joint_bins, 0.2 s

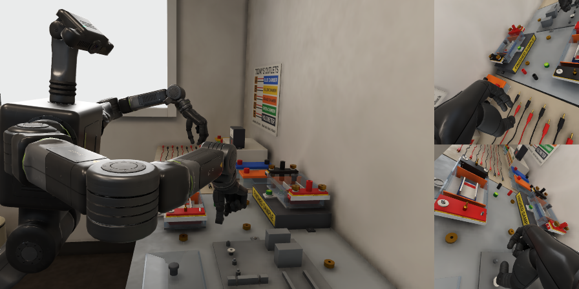R joints 93 53 -89 113 89 -52 -2, 457 -116 82, 0 0 -100, 46 89 1, 15, tips 17 26 107, 17 68 108, 7 44 74, -10 40 66, -21 39 59. L joints 59 94 -38 107 106 -68 -16, 417 431 192, 0 0 -100, -86 50 0, 15, tips 15 -32 124, 24 -62 126, 6 -62 125, -10 -40 66, -22 -39 60. Torso joints 220. Base. Camera 326 -903 442, 13 97 -19, 99 -13 3

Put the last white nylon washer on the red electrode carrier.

119 136 127 119 129 133 115 41 128 128 128 128 128 128 128 128 128 128 128 128 128 128 128 128 128 128 128 128 128 128 41 128 128 128 128 128 128 128 128 128 128 128 128 128 128 128 128 128 128 128
